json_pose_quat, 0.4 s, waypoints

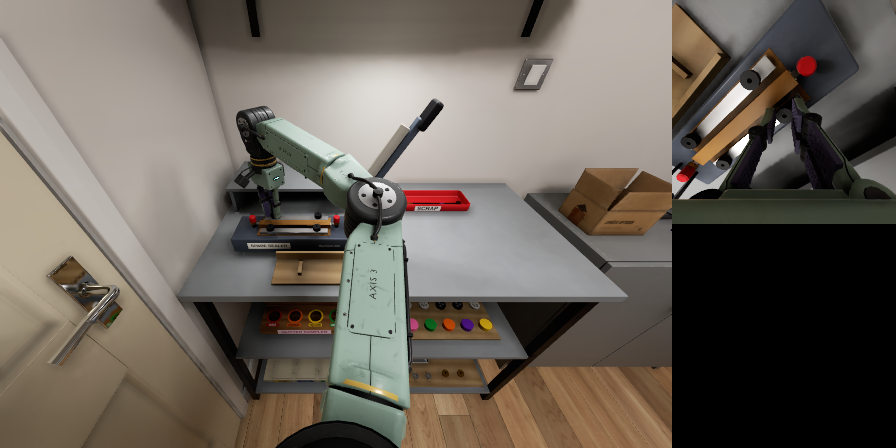R 829 188 92, 0 0 -100, 66 75 0, 20. Base. Head 0 38. Camera 242 1 509, 78 1 -62, 1 -100 0
{"arm": {"position": [0.829, 0.188, 0.092], "rotation": [0.001, -0.355, -0.935, 0.000], "gripper": 0.020}, "base": [0.000, 0.000, 0.000], "head": [0.008, 0.671]}

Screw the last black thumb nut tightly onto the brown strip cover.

{"arm": {"position": [0.829, 0.189, 0.092], "rotation": [0.000, -0.750, -0.661, -0.001], "gripper": 0.000}}
